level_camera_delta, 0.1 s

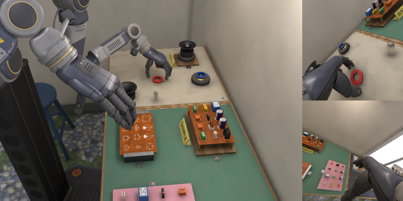R -105 401 452, 0 100 0, 98 0 -21, 96, tips 15 -12 123, 21 106 124, 4 106 125, -13 107 122, -28 104 102. L 17 750 1099, 0 100 0, -99 0 11, 68, tips 15 -5 124, 24 -88 125, 6 -88 125, -10 -40 66, -21 -39 60. Base. Camera 777, -1 63 77, 100 2 0

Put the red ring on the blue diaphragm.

R500500500500500500500 L500510500500500500501t500499500i500500500m500500500r500500500l500500500 B500500500
